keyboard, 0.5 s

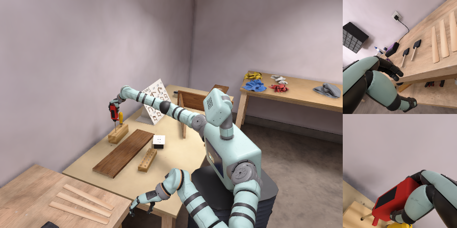R -379 814 1525, -8 100 0, -89 -7 46, 36, tips 4 17 103, 18 65 106, 6 67 105. L -86 774 634, -25 97 -8, 93 26 28, 48, tips 13 -9 104, 18 -69 105, 4 -70 105. Base. Camera 1787, 2 47 88, 100 -4 0

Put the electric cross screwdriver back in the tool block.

R> a1 f24 w3 e1 l1 x15
